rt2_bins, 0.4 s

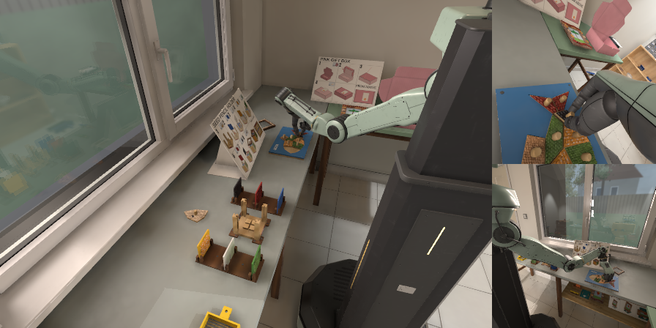R 579 421 47, 0 0 -100, 60 -80 0, 0, tips 20 41 149, 22 69 151, 8 52 83, -13 49 73. Base. Camera -742 339 779, 78 23 -59, 27 -96 -2

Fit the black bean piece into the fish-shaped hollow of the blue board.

0 128 127 125 128 128 128 255 128 128 128 128 128 128 128 128 128 128 128 128 128 128 128
